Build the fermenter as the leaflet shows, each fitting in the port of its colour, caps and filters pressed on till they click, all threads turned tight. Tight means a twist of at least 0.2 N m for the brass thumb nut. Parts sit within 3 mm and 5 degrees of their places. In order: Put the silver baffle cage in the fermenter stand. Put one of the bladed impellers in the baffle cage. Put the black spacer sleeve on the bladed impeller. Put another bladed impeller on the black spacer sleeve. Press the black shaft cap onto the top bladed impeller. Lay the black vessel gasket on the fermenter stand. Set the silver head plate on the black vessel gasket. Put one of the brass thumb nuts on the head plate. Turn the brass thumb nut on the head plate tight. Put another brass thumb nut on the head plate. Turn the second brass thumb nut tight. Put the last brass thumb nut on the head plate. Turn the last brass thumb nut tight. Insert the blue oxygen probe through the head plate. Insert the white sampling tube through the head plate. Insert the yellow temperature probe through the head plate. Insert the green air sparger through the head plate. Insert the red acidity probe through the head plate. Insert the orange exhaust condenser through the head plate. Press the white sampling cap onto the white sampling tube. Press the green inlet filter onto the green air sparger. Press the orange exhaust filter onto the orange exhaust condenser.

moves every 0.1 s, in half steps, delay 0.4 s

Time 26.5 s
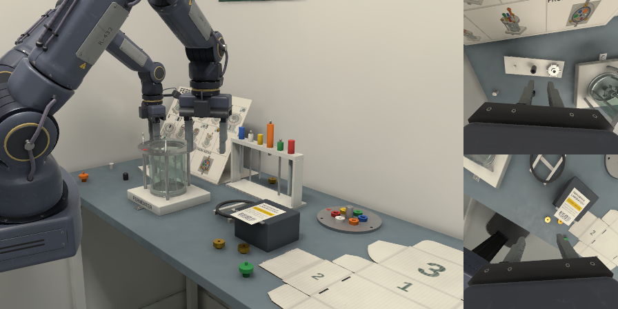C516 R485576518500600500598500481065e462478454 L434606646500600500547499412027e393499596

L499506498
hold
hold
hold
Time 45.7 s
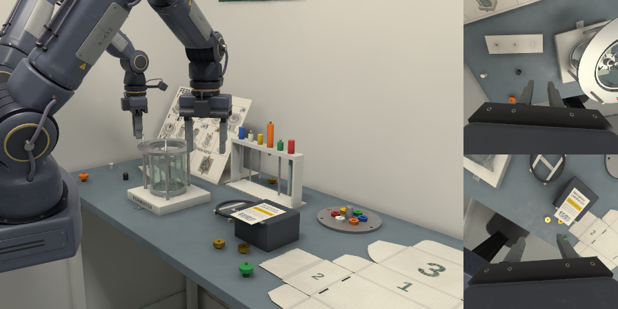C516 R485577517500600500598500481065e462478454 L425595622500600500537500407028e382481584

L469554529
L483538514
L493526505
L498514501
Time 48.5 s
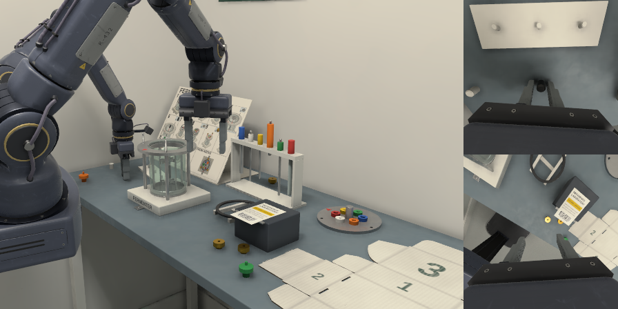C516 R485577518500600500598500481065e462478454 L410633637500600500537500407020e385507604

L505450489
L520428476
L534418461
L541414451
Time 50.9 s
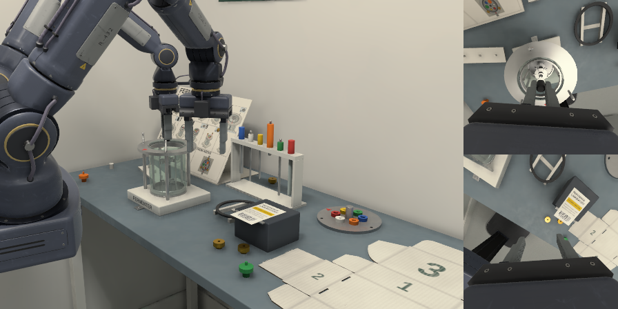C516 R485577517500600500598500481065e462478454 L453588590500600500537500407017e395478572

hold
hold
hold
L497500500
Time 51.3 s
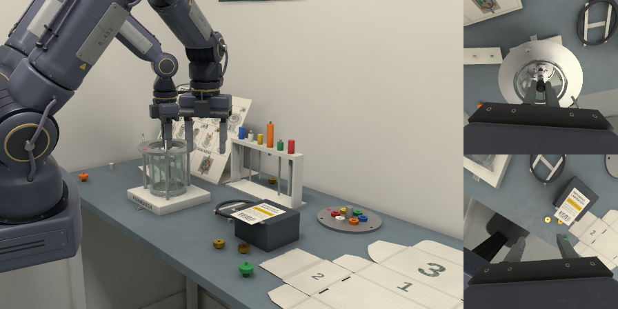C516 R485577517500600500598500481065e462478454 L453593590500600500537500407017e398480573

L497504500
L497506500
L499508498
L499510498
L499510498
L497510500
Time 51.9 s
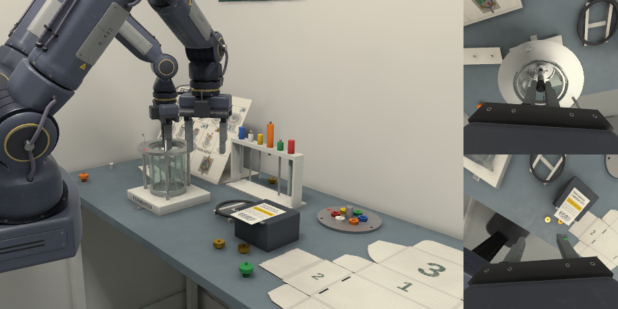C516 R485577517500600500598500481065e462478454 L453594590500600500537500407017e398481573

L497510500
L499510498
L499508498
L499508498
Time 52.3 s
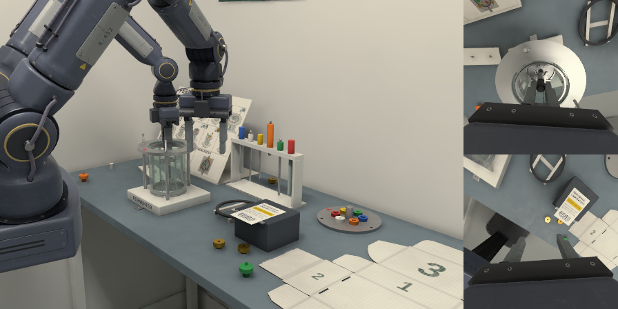C516 R485577517500600500598500481065e462478454 L453596590500600500537500407017e399482574

L499512498
L499516498
L497520500
L497524500
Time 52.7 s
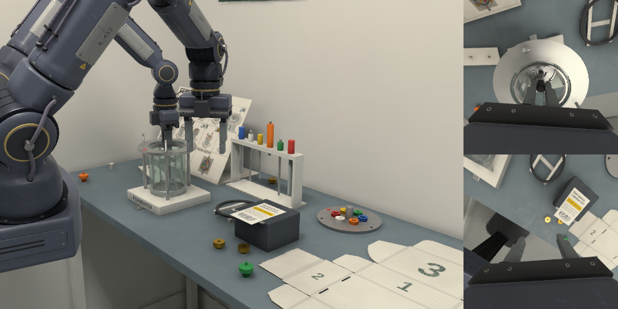C516 R485577517500600500598500481065e462478454 L453598590500600500537500407017e400482574

L497526500
L497526500
hold
hold
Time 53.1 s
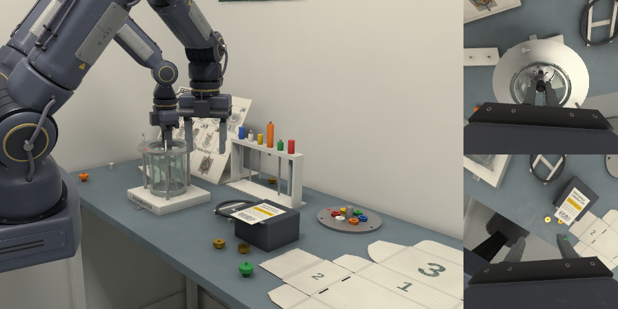C516 R485577517500600500598500481065e462478454 L453598590500600500537500407017e401483574

L498500501500500500500
hold
hold
hold
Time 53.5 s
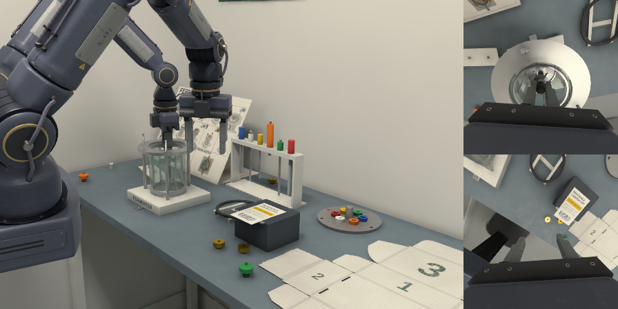C516 R485577517500600500598500481065e462479454 L453599590500600500537500407017e401483575

L497498500
hold
hold
hold
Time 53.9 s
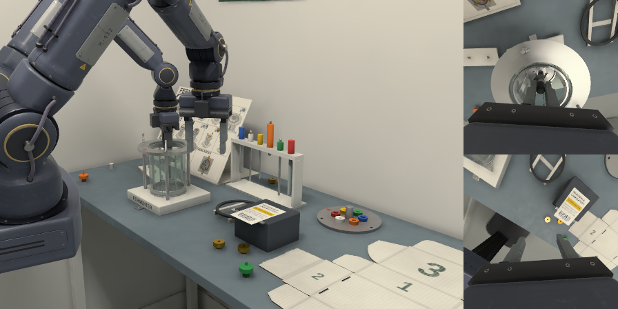C516 R485577517500600500598500481065e462479454 L453599590500600500537500407016e401483575

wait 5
L497498500500500500510
L497498500500500500508
hold
L499498498
L499492498
L499478498
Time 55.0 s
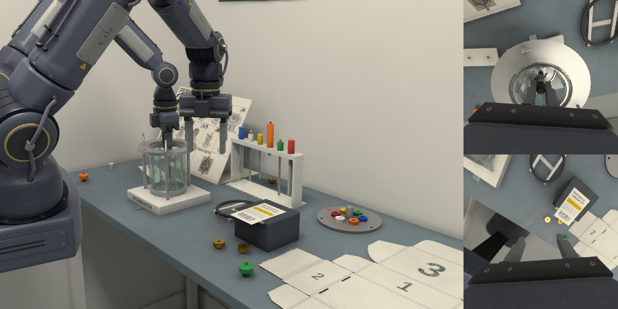C516 R485577517500600500598500481065e462478454 L453599590501600500537500407016e401483575

L499456498
L500432497
L511426492500500500512
L532446482
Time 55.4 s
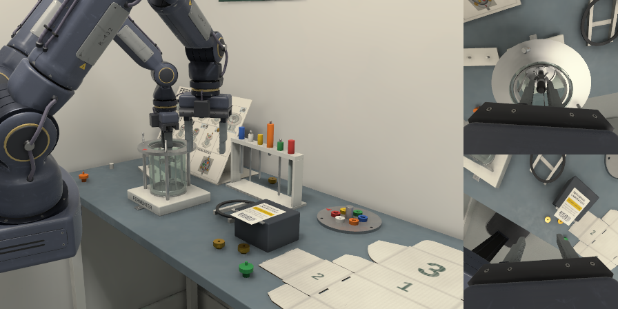C516 R485577517500600500598500481065e462478454 L452599590500600500537500407024e401483574

L554474472501500502532
L575490461
L588498455500500500536
L595504450
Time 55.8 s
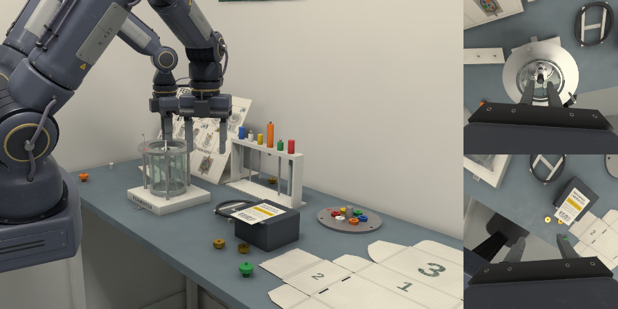C516 R485577517500600500598500481065e462478454 L453587590501600500537500407024e395478572

L591514452500500500511
L590526454
L583542458
L575558461
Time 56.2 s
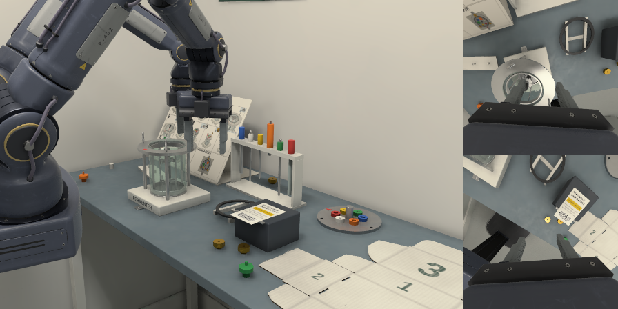C516 R485577517500600500598500481065e462478454 L468583582500600500537500407070e404481568

L566574468
L555584473
L544588476
L538590478
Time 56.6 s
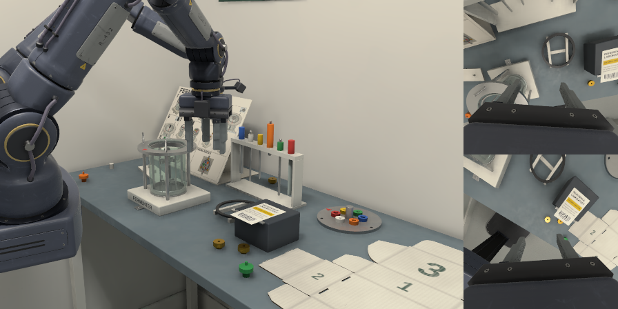C516 R485577517500600500598500481065e462478454 L487589573499600500537501407081e420492563

L530576484
L519558492
L508538497
L500522500
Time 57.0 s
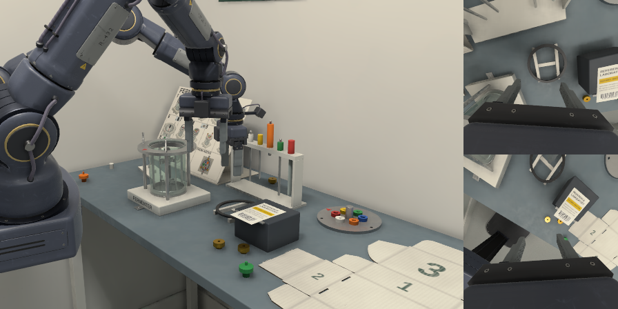C516 R485577517500600500598500481065e461478454 L500606567499600500537501407081e433508559

L497512500
hold
hold
hold
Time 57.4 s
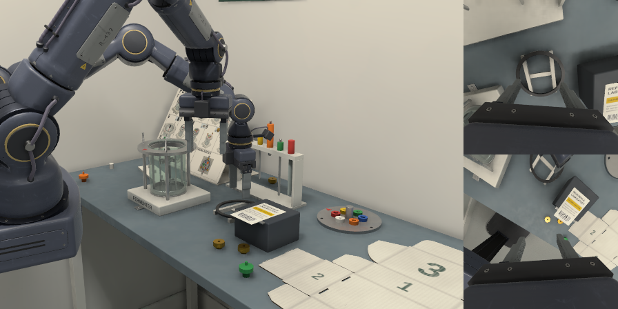C516 R485577517500600500598500481065e461478454 L505619564499600500537500407081e438520557

L498516501
L498536501499500498500
L498542501
L497534500
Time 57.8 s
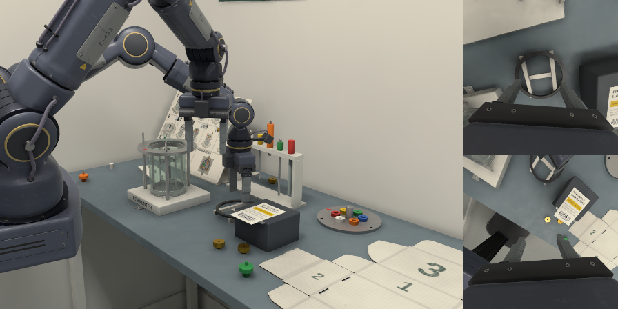C516 R485577517500600500598500481065e461478454 L505621564500600500537500407081e438521558

L497524500
L498512501500500500517
L498506501
L497500500500498500500
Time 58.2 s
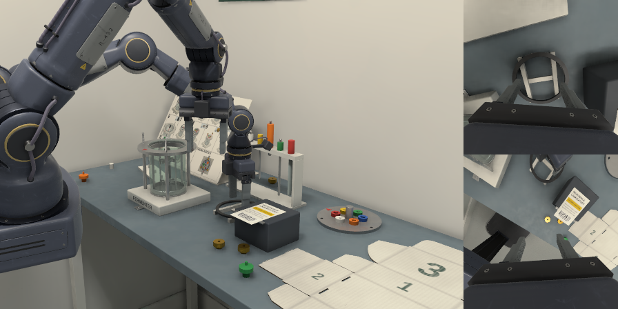C516 R485577517500600500598500481065e461478454 L505627565500600500537500407081e439525558

hold
hold
hold
L497494500
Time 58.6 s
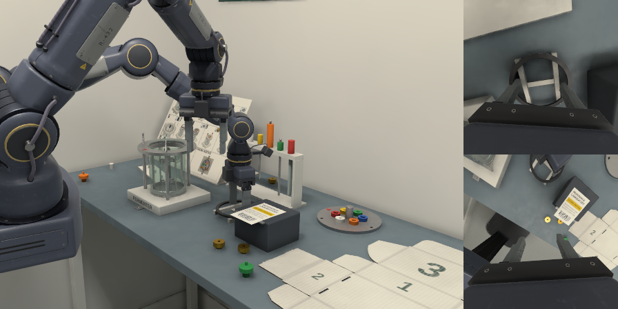C516 R485577517500600500598500481065e461478454 L505631565500600500537500407081e440528558

L497472500
L499444498500502500500
L497414500
L496394501
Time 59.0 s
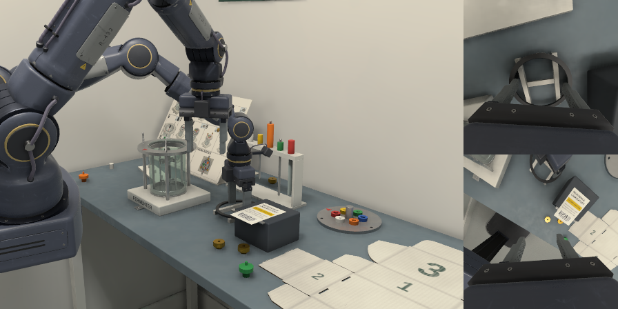C516 R485577517500600500598500481065e461478454 L505631565500600500537500407091e440527558

L486386505
L474390511
L458398520
L442404526
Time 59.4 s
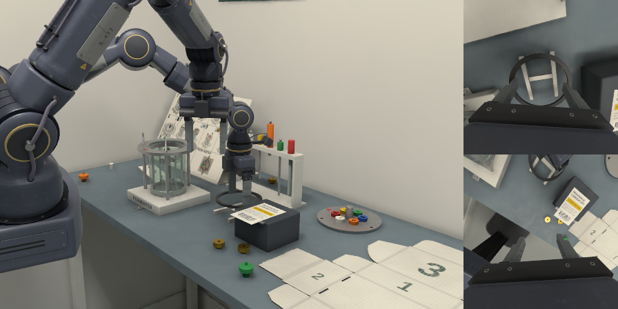C516 R485577517500600500598500481065e461478454 L504621565500600500537500407091e438520558

L428420534
L419432538
L412442542
L408448543
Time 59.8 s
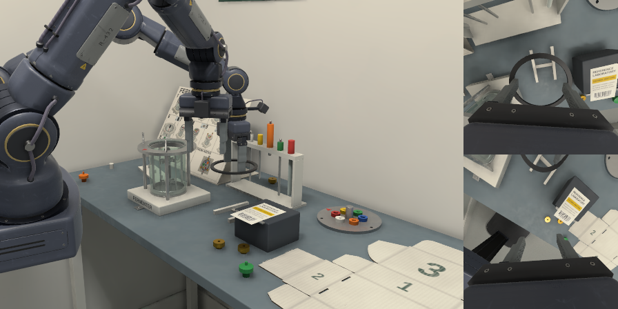C516 R485577517500600500598500481065e462478454 L500598567500600500537500407092e430503559

L403454547
L400460546
L408476543
L411494541
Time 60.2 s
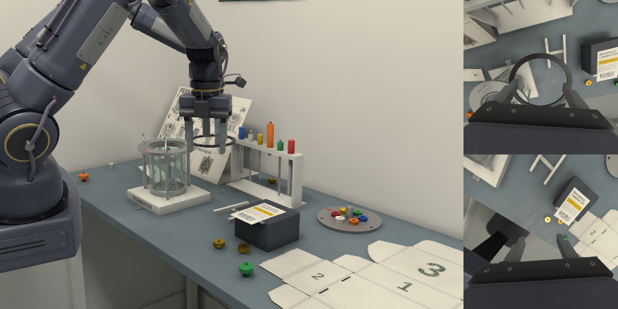C516 R485577517500600500598500481065e462478454 L484583575500600500537500407092e415487564

L430524533
L450550523
L474558511
L488550504
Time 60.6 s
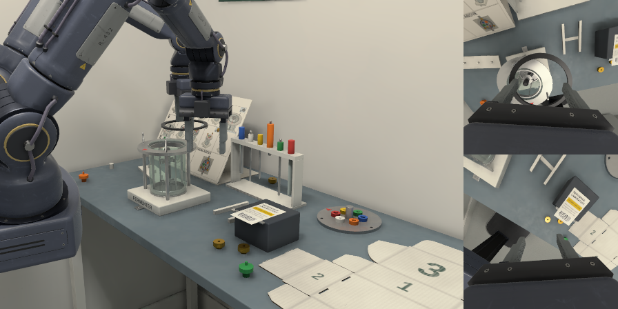C516 R485577517500600500598500481065e462478454 L464575584500600500537500407092e397477568

L496532498
L497518500
hold
L499500498
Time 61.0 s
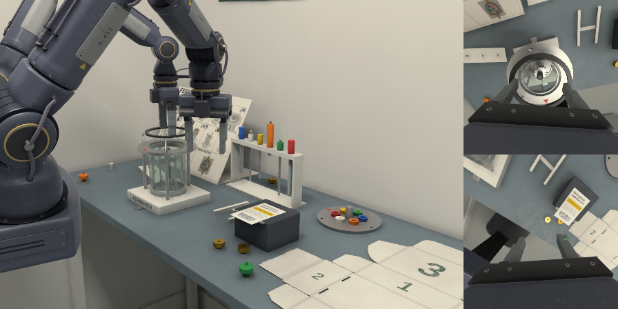C516 R485577517500600500598500481065e462478454 L453584590500600499537500407092e394477571

hold
hold
hold
hold
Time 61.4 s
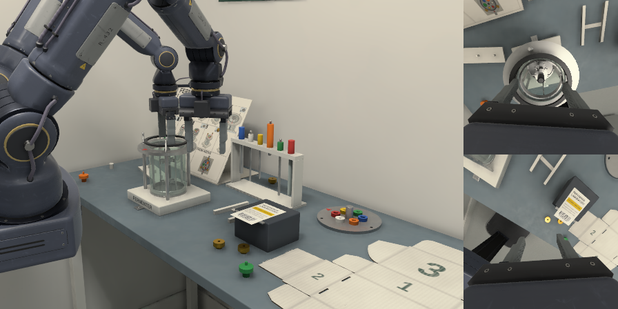C516 R485577517500600500598500481065e462478454 L452589590500600500537500407092e396479572

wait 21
L499500498
L499502498500500503500
L500504500
L500506500
L497506500
L496506498
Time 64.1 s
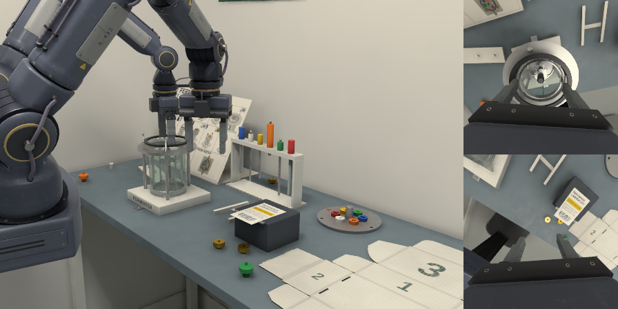C516 R485577517500600500598500481065e462478454 L453589590500600500537500407092e396478572

L499504498
L499502498
hold
hold
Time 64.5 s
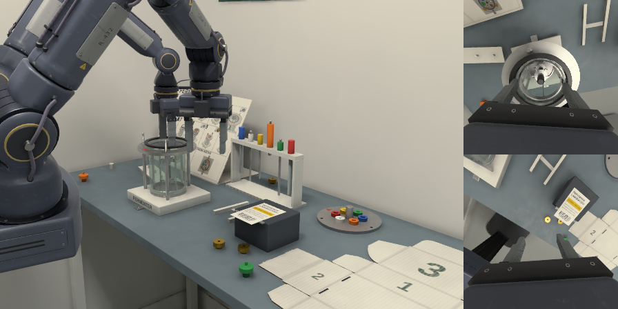C516 R485577517500600500598500481065e462478454 L453590590499600499537500407092e397479572

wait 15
R503482490500508500500 L499498498500500500490
R511466480500514500500 L499498498500498500500
R528468456500522500500
R543482433500526500500
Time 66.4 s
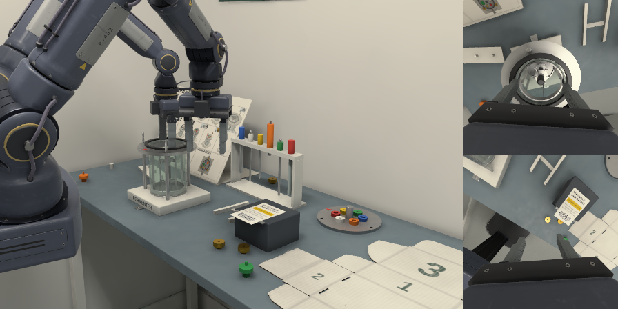C516 R485577517500600500598500481065e462478454 L453591590499600499537500407092e397480572

R556490416500530500500
R558494412500532500500 L499494498
R552504421500530500500 L500472497
R539516438500526500500 L506448491500502497500
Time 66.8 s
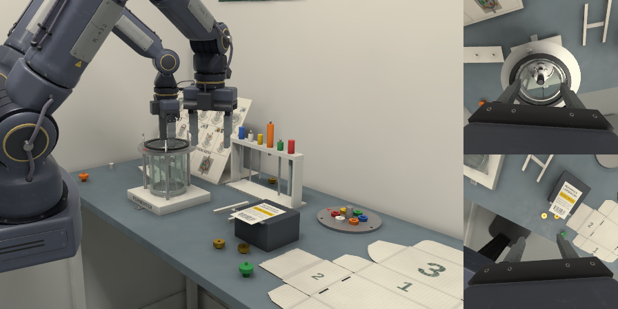C516 R489572511500600500595500470065e459476450 L453591590499600499538500407082e398480572

R524530461500522500500 L519434472
R512536479499518498500 L534434451
R504528492499510498500 L547444435502500499500
R500516497500506500500 L549462431
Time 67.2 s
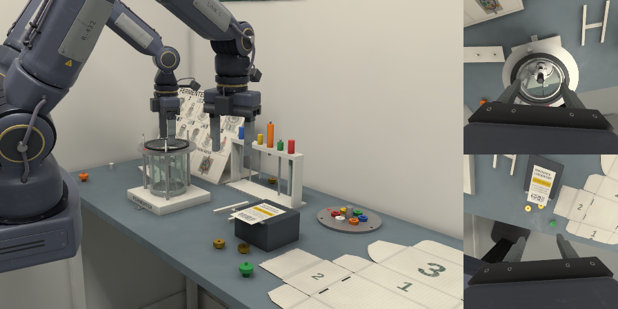C516 R500572495500600500587500450065e458475441 L453587590499600499537500407082e397479572

R497506500 L536488447
R497502500 L521508468
L507516485
L501514494
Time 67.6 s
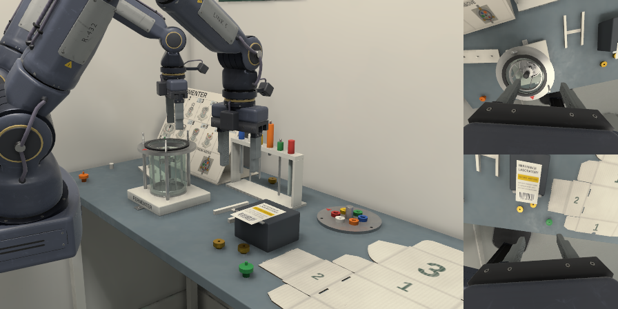C516 R503578491500600500581500441065e460477441 L461575579500600500537500407082e395475566

hold
hold
hold
L497500500
